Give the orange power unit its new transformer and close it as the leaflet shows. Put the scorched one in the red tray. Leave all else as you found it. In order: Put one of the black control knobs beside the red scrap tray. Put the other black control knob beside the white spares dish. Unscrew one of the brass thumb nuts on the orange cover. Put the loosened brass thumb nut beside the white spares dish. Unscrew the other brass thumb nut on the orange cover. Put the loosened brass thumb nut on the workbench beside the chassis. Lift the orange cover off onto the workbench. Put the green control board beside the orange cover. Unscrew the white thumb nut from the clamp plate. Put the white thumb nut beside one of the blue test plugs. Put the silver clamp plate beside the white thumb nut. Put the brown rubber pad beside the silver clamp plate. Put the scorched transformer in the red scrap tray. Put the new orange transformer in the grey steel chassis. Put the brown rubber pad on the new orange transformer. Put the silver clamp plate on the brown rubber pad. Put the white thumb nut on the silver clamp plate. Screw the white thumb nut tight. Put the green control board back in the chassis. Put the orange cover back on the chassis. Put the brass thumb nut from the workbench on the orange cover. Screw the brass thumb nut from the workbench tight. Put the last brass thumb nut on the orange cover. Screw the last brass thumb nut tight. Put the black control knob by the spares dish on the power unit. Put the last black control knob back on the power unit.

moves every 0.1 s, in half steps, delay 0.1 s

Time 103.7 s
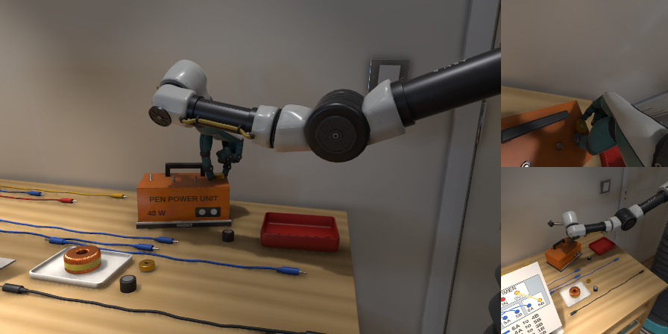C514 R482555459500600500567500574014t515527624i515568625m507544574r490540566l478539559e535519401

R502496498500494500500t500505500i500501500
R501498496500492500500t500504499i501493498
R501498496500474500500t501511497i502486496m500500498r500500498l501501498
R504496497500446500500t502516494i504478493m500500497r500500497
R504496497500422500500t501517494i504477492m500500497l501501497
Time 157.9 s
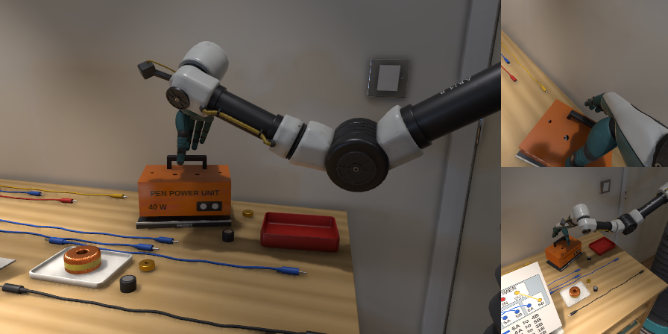C514 R462544457482598507486491599096t515489623i521605624m504606626r487606622l472603603e543532403

R502514498
R504514497
R504512497
R502506498
hold
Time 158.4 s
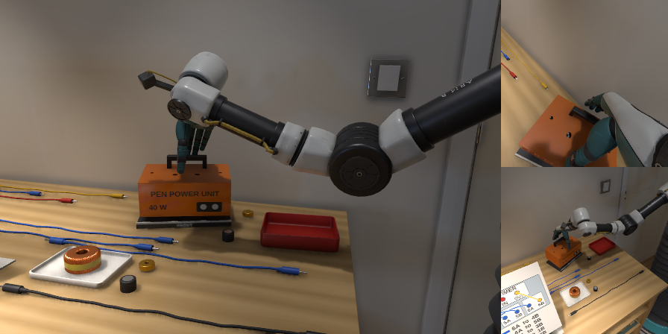C514 R462548457482598507486491599096t515489623i521605624m504606626r487606622l472604602e545533402

hold
hold
hold
hold
hold
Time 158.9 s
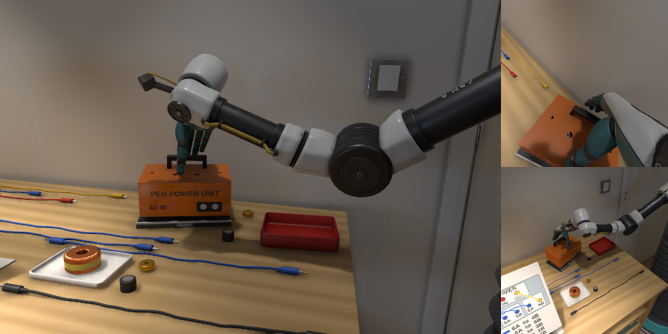C514 R462549457482598507486491599096t515489623i521605624m504606626r487606622l472604602e545533402

hold
hold
hold
hold
hold
